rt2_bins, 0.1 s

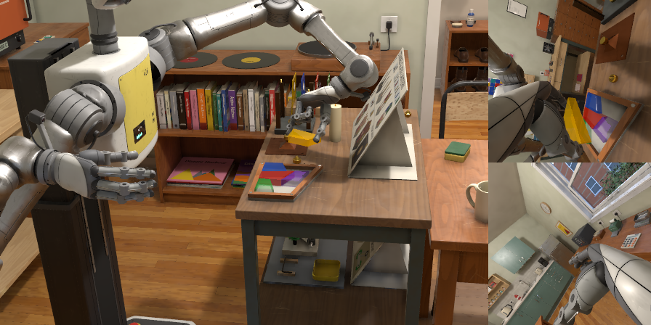R 297 -466 344, 83 55 -10, 55 -83 -3, 104, tips 9 -10 133, 25 112 135, 7 113 135, -11 113 131. L 514 183 140, -29 -54 -79, 91 -42 -4, 50, tips 11 -6 134, 16 -95 135, 7 -49 68, -11 -47 60. Base. Camera 716 -1454 827, -20 88 -42, 98 20 -5

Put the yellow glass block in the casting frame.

0 128 128 128 128 128 128 0 128 128 128 128 128 128 128 128 128 128 128 128 126 131 127 128 128 142 170 128 128 128 128 128 128 128 128 128 128 128 128 128 128 128
